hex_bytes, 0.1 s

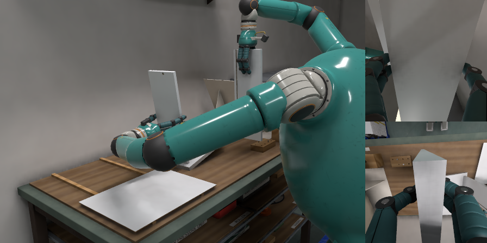R 248 115 1287, 1 100 0, -65 1 -76, 5, tips 0 -12 144, 12 10 146, -12 10 146. L -57 276 1183, 61 -19 77, -79 -1 62, 117, tips 0 68 145, 12 -66 147, -12 -65 147. Base. Camera 480, -1 24 97, 100 3 0

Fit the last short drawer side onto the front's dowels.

800800800800800800FFF80080080080080080080080080080080080080080080017680080080080081B7FE8007F47FF800800800
